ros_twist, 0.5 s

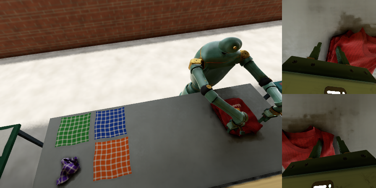R 696 -141 866, 9 16 -98, 3 -99 -16, 49. L 678 151 869, 9 -16 -98, 0 -99 16, 48. Base. Camera 999 -917 1955, -61 10 -78, 21 98 -4

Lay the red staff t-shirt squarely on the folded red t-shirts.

right_twist: {linear: {x: -0.006, y: -0.044, z: 0.078}, angular: {x: 0.01, y: 0.01, z: 0.00}}
right_gripper: {position: 0.048}
left_twist: {linear: {x: -0.004, y: 0.044, z: 0.078}, angular: {x: 0.00, y: 0.01, z: 0.02}}
left_gripper: {position: 0.051}
cmd_vel: {linear: {x: 0.000, y: 0.000}, angular: {z: 0.000}}
